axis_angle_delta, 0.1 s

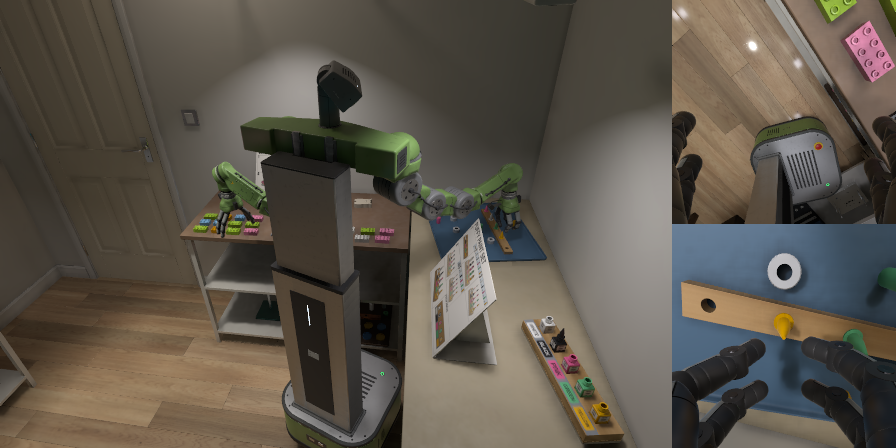R 647 -468 78, 9 -10 -99, 71 70 0, 26, tips 18 -21 146, 18 21 147, -18 21 146, -18 -21 147. L 77 544 121, 0 0 -100, 96 -30 0, 126, tips 18 74 147, 18 -74 147, -18 -74 147, -18 74 147. Base. Camera -964 -636 1061, 71 45 -54, 51 -86 -5

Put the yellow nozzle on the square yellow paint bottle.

right position: 0.0 0.0 -0.7; rotation: -0.14 -0.98 0.15 0.1; gripper: 2.3; thumb: 0.0 0.2 0.0; index: 0.0 -0.3 0.0; middle: 0.0 -0.2 0.0; ring: 0.0 0.3 0.0
left position: 0.0 0.0 0.0
base: 0.0 0.0 0.0
